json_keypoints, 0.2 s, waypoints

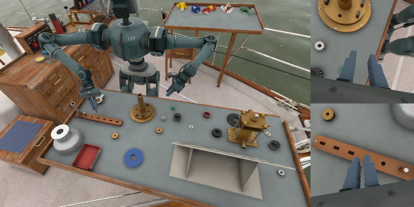R 493 -89 987, 48 28 -83, 51 -86 1, 8. L 290 330 1012, 9 -55 -83, -99 -17 1, 23. Base. Camera 998 475 1724, -63 -21 -75, -26 96 -5
{"right": {"points": [435.1, -122.4, 1086.5, 485.6, -76.8, 986.6, 500.0, -101.2, 986.8]}, "left": {"points": [279.4, 396.7, 1111.6, 268.9, 326.9, 1012.2, 311.0, 334.1, 1011.9]}, "base": [0.0, 0.0, 0.000]}

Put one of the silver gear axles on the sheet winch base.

{"right": {"points": [425.5, -93.9, 1086.8, 470.4, -43.8, 986.9, 483.4, -59.2, 987.1]}, "left": {"points": [279.6, 397.5, 1111.3, 269.0, 327.7, 1011.9, 311.1, 334.9, 1011.5]}, "base": [-0.3, 0.1, 0.000]}
